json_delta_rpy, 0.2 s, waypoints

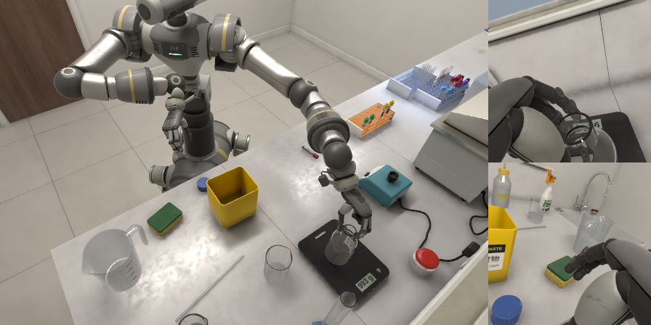R 463 100 145, 29 37 -88, 96 -17 24, 64, tips 12 1 104, 20 78 106, 6 78 105, -9 34 56, -18 33 50. L 709 617 144, 42 -12 -90, -46 -88 -10, 29, tips 15 -18 105, 23 -61 106, 2 -58 105, -8 -36 47, -18 -35 42. Camera 1164 399 857, -67 -9 -74, -16 99 2

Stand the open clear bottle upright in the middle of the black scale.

{"right": {"position": {"x": -0.3, "y": 0.7, "z": -0.3}, "rotation": {"roll": -0.1, "pitch": 0.4, "yaw": 0.1}, "grip": 0.81, "thumb": {"thumb_x": 0.1, "thumb_y": 0.0, "thumb_z": 0.0}, "index": {"index_x": -0.1, "index_y": 0.5, "index_z": -0.1}, "middle": {"middle_x": 0.0, "middle_y": 0.5, "middle_z": 0.0}, "ring": {"ring_x": -0.1, "ring_y": -0.4, "ring_z": -0.4}, "little": {"little_x": 0.3, "little_y": 0.0, "little_z": 0.1}}, "left": {"position": {"x": -0.7, "y": -0.1, "z": -1.1}, "rotation": {"roll": -0.1, "pitch": 0.2, "yaw": 0.0}, "thumb": {"thumb_x": 0.1, "thumb_y": 0.3, "thumb_z": -0.2}, "index": {"index_x": 0.3, "index_y": -0.8, "index_z": -0.1}, "middle": {"middle_x": 0.0, "middle_y": -1.0, "middle_z": 0.0}, "ring": {"ring_x": -0.1, "ring_y": -0.2, "ring_z": -0.1}, "little": {"little_x": 0.6, "little_y": 0.9, "little_z": 0.7}}}
